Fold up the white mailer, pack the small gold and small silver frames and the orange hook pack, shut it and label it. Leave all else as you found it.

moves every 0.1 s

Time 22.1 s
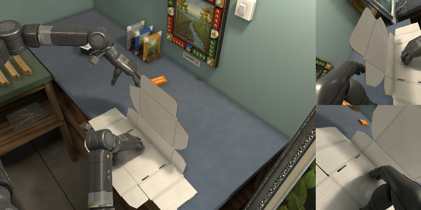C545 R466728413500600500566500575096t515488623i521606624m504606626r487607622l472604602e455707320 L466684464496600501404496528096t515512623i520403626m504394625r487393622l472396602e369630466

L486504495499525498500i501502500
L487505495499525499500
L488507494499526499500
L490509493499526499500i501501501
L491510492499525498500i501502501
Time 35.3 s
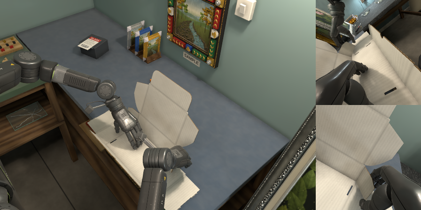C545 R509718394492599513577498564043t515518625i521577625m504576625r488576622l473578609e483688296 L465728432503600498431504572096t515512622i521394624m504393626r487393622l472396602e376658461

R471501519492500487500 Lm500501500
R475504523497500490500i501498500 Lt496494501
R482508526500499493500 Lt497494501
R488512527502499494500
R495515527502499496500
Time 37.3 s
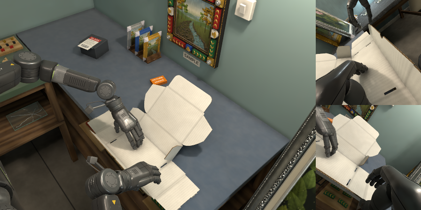C545 R485713371516598514575479563043t515518625i521575625m504576625r488576622l473578609e476689273 L465728432503600498431503572096t515512622i521394624m504394625r487393622l472396602e376658461

R509529505499497500500
R519509514499494500500
R525493522497492502500
R525492525495491505500
R519495530493491506500 Lt499494501
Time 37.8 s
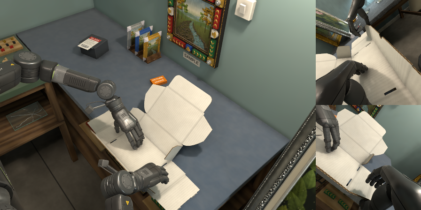C545 R493719377512599512569483571044t515517625i521575625m504576625r488576622l473578609e479687276 L465728432503600499431503572096t514512622i521394624m503394625r487393622l472396602e376658461

R514499533493492507500
R505502536492494508500t500502499 Lm501503502
R499504536490497509500e510498550
R489505533487499510500t501503499
R483505529484500512500t502503500
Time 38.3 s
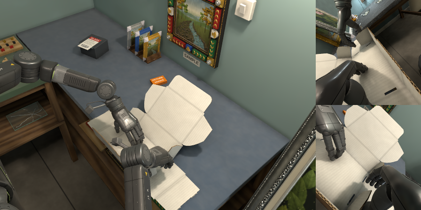C545 R494720392497600497564504577044t514517624i521575625m504576625r488576622l473578609e484686297 L465728432503600498431503572096t515512622i521394624m504394626r487393622l472396602e376658461

R475505522486500511500
R471506516491500508500
R469509508496500504500
R469512501498501501500t502500500
R478509498
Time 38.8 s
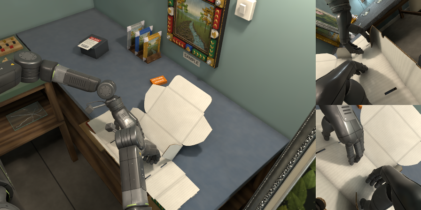C545 R480723398486597483562522575041t515520624i521575625m504576625r488576622l473578609e482688311 L465728433503600498431503572096t515511622i521394624m505394626r487393622l472396602e376658461

Rt502499500 Lm499503500
R501487501
R504468503t501498501
R506453505t501497501
R505451505t500497501
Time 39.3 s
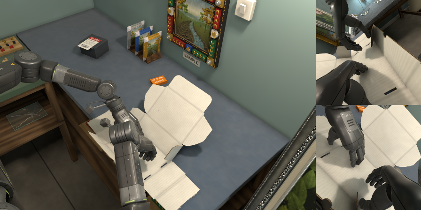C545 R479715399486598483563522575042t516518625i521575625m504576625r488576622l473578609e483686314 L465728432503600499431503573096t515512622i521394624m504394625r487393622l472396602e377658461

R503465503t500499500
R501483501t499500499 Lt499495501
Lm500503502
hold
R501500500t499500500
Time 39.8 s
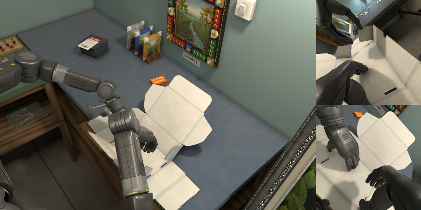C545 R479706399486597483562522575043t516517624i521575625m504576625r488576622l473578609e485683318 L465728432503600499431503573096t515512622i521394624m504394625r487393622l472396602e376658461

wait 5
Lt499495501
hold
hold
hold
Lm499502501
Lt500495501
hold
R501500500500499500500t500498500i500503500m500503500r500503500l500503500 L497506501t500489504i500506502m500503501r500502500l500501501
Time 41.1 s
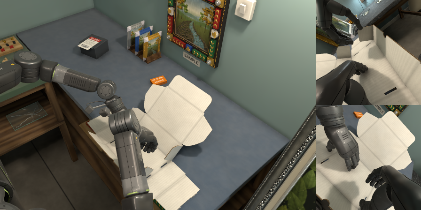C545 R479706399486597483562522575043t515517624i521575625m504576625r488576622l473579609e485683318 L465728432503600498431503573096t515512622i521394624m504394625r487393622l472396602e376658461

R502500502503494499500t500492500i500509500m500508500r500508500l501505500 L493487505t500483503i500512501m500508500r500508500l500505503
R504500505507487497500t500490500i500511500m500510500r500511500l500509500e505498487 L487463511t500481502i500515501m500512500r500512500l500508504e483478511
R504500506509483495500r500508500 L478445520499498500500t500488500i500510500m500511500r500512500l501508504e471471515
R504500506510481495500m500504500 L470444527498494499500t500493499i500510500m500511500r500512500l501508504e460471515
R503501505510482495500t500498500l500502500 L470461526496483499500t500491500i500511500m500512500r500512500l500508503e455478512
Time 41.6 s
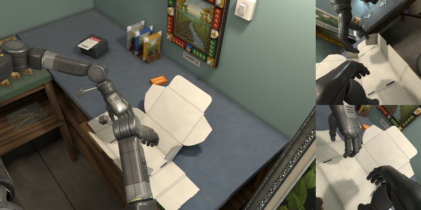C545 R482707403494599492544510589064t515508624i521587625m504587625r488587622l472588609e486682312 L456711441503600497428504569065t515492624i521414626m504410626r488411622l473407608e367649466

R504503506510482495500l500501500 L476476522494472499500t500490500i500510500m500512500r500512500l500509502
R504510505509484496500 L483488515493465500500t500496500i500504500m500512500r500511500l500511501
R505516504507487497500 L487492512493463499500t500498500i500505500m500505500r500505500l500505500
R503521502504492498500 L489495509493463499500t500498500m500505500r500504500l500504500
R501524500 L489496508492462499500l500504500
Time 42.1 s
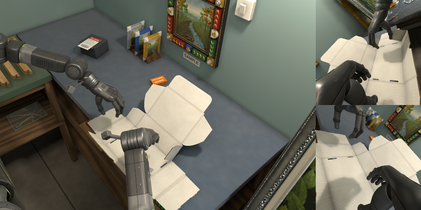C545 R484713405501600502525498597065t515507624i521587625m504587625r488587622l472589609e486684305 L449706448508599489402510518046t515484625i521424626m504423626r488423622l472418609e348642469

R500524499 L489497508492462499500t501487498i500507499m500506499e477504498
R499525499 L490497508492462499500t500499500i500500499m500501500
R499524499 L491499510492462498500i500499500
R499523499 L493500511492463498500m500498500
R501520499 L497506515491464498500
